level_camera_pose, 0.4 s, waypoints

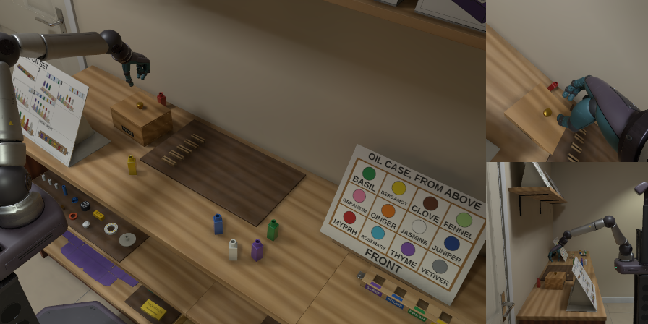R -369 985 1529, -1 100 0, 47 0 88, 39, tips 15 20 124, 24 73 125, 6 74 125, -10 40 66, -21 39 60. Base. Camera 1207, 1 67 74, 100 -2 0
R408746632499600500547500588039t500500500i500500500m500500500r500500500l500500500 B500500500

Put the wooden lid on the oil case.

done
